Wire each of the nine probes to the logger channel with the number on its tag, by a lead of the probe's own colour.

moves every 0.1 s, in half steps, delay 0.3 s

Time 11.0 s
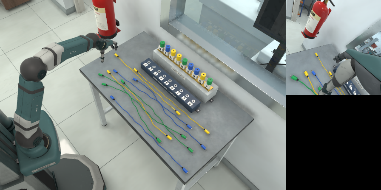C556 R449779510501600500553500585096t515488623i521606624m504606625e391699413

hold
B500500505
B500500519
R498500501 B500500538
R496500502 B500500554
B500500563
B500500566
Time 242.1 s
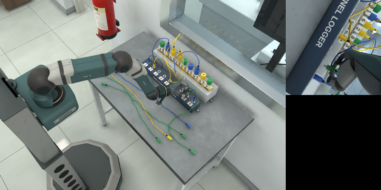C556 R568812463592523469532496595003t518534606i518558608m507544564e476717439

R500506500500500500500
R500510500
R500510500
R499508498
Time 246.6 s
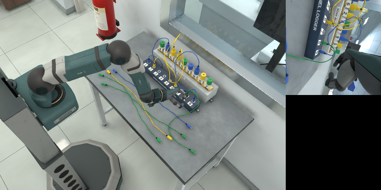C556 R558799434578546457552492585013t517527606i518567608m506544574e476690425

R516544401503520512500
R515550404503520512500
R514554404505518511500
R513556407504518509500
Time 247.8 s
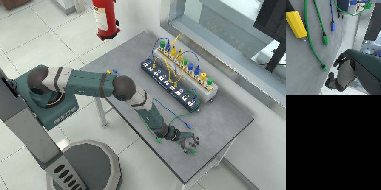C556 R565826379545565439580500560013t517527606i518567608m506544574e480711398

R502520499
R502538499499500498500
R502540499
R500532500
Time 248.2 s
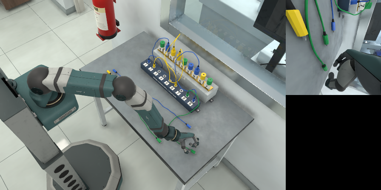C556 R565826379545565439580500560013t517527606i518567608m506544574e480711398

R501516502
R499506503
hold
Rt501505500i501495500
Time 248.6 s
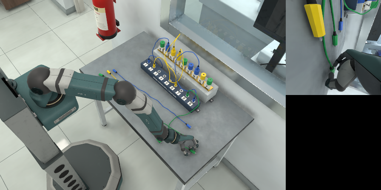C556 R566834379546564439580500560013t517527606i518567608m506544574e479719398

hold
hold
Ri500495500
Ri500495500
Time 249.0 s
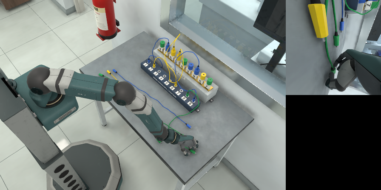C556 R566834379546564439580500560011t517529606i518565608m506544574e479720398

Rt500501500i500495500
Rt500503500i500495500
Rt500499500i500499499
R499504498501500502500t500499500i500499499m500500498
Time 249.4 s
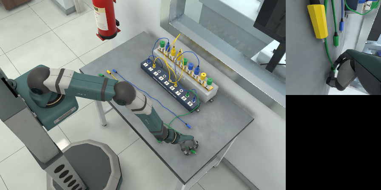C556 R566834379546564439580500560005t517532606i518561608m506544574e479719398

R499504498507504505500t500501500i500498499m500500497
R499502498516510510500
R499500498521514512500t501501500m500500498
R499502498522516514500
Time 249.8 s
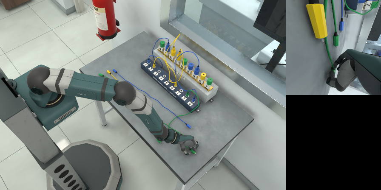C556 R566834379545565439580500560005t517532606i518560608m506544573e479719398

R499502498522516514500
R499502498520516515500
R499502498520516513500
R499502498517514512500
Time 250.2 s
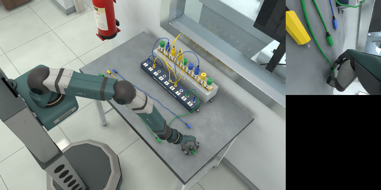C556 R565835379534577446586498551004t517533606i518560608m506544571e479717397

R498504501511510508500i500499500
Rt500499500i500501500
Rt500497500i500503500
hold
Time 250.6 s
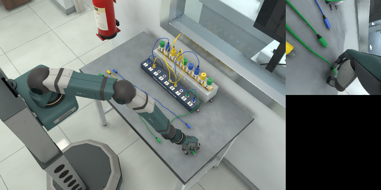C556 R565835379521586454591500542004t518533606i518560608m506544571e479715397

R500504500
hold
hold
Rt500503499i500498500m500500503
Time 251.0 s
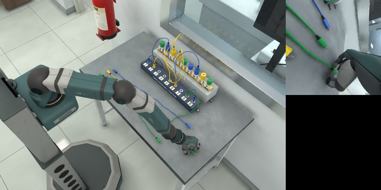C556 R565835379520587454591500541007t517530606i518561607m506544571e479715397

Rt501512496i501491496m500500501
Rt502519491i503484491m500500498
Rt502518490i503483490
Rt502516492i503484491m500500497
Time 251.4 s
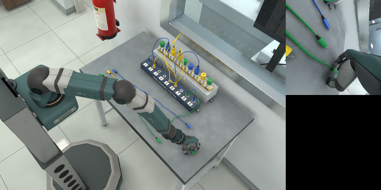C556 R565835379520587454591500541006t518531605i518560606m506543572e479715397

R499502498500500500500t501514494i502485493m500500497
Rt501510496i501487494m500500497
Rt501508496i501489494m500500497
R498506501t501506497i500491495m500500497
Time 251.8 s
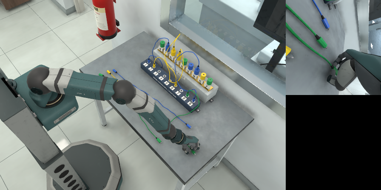C556 R565835379520587454591500541000t518536604i520559606m506544569e479715397

R498490501t501503499i500494497m500500497
R498462501500500500500t501502500i499496498
R501432511503502496500t501504499i500494497m500501498
R500416527510506493500t500502499i500496498
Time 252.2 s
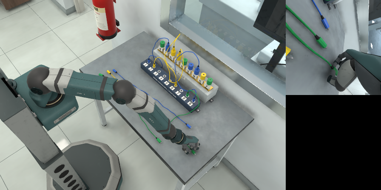C556 R565835379520587455591500541001t518535605i520559607m506544565e479715397

R500416547518510491500t500501499i500497498
R500424564524514490500t500502499i501496498
R498434574530516488500t500504498i501495497
R497438577531516487500t500505497i501493496
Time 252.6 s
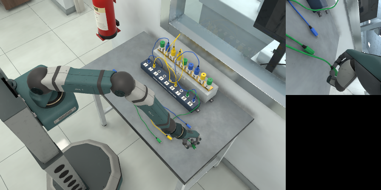C556 R565821383522588458592495538002t518534606i518559607m506545563e479703398

R500442578531514487500t501507497i502492496
R501442580532514489500t501503499i501495498
R500444578534514488500t501502499i501496498
R498442579534512488500t500502499
